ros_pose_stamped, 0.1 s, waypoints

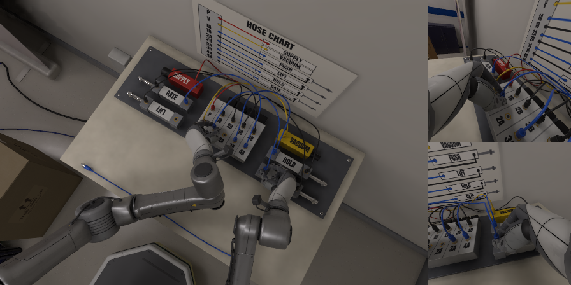R 744 -166 82, 28 59 -75, 90 -43 0, 1, tips 16 38 135, 17 61 135, 7 48 68, -11 46 61. L 775 48 88, 65 -11 -75, -18 -98 -1, 1, tips 16 -38 134, 18 -61 135, 7 -49 69, -11 -46 61. Base. Camera 529 -104 1087, 20 12 -97, 51 -86 0
right_pose: {position: {x: 0.7443, y: -0.1658, z: 0.0817}, orientation: {x: -0.790, y: -0.502, z: -0.297, w: 0.187}}
right_gripper: {position: 0.0008}
right_thumb: {thumb_x: 0.0164, thumb_y: 0.0376, thumb_z: 0.1345}
right_index: {index_x: 0.0173, index_y: 0.0610, index_z: 0.1350}
right_middle: {middle_x: 0.0074, middle_y: 0.0483, middle_z: 0.0680}
right_ring: {ring_x: -0.0107, ring_y: 0.0463, ring_z: 0.0606}
left_pose: {position: {x: 0.7753, y: 0.0478, z: 0.0875}, orientation: {x: 0.931, y: -0.085, z: 0.354, w: 0.029}}
left_gripper: {position: 0.0011}
left_thumb: {thumb_x: 0.0164, thumb_y: -0.0375, thumb_z: 0.1342}
left_index: {index_x: 0.0178, index_y: -0.0611, index_z: 0.1352}
left_middle: {middle_x: 0.0068, middle_y: -0.0486, middle_z: 0.0686}
left_ring: {ring_x: -0.0111, ring_y: -0.0464, ring_z: 0.0605}
base: {forward: 0.0000, left: 0.0000, turn_left: 0.000}

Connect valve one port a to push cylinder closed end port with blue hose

right_pose: {position: {x: 0.7443, y: -0.1654, z: 0.0748}, orientation: {x: -0.790, y: -0.502, z: -0.297, w: 0.187}}
right_gripper: {position: 0.0000}
right_thumb: {thumb_x: 0.0173, thumb_y: 0.0553, thumb_z: 0.1287}
right_index: {index_x: 0.0202, index_y: 0.0444, index_z: 0.1282}
right_middle: {middle_x: 0.0074, middle_y: 0.0474, middle_z: 0.0686}
right_ring: {ring_x: -0.0107, ring_y: 0.0463, ring_z: 0.0607}
left_pose: {position: {x: 0.7758, y: 0.0481, z: 0.0808}, orientation: {x: 0.932, y: -0.085, z: 0.351, w: 0.029}}
left_gripper: {position: 0.0000}
left_thumb: {thumb_x: 0.0204, thumb_y: -0.0536, thumb_z: 0.1282}
left_index: {index_x: 0.0203, index_y: -0.0452, index_z: 0.1291}
left_middle: {middle_x: 0.0068, middle_y: -0.0486, middle_z: 0.0674}
left_ring: {ring_x: -0.0110, ring_y: -0.0457, ring_z: 0.0613}
base: {forward: -0.0003, left: -0.0004, turn_left: 0.001}
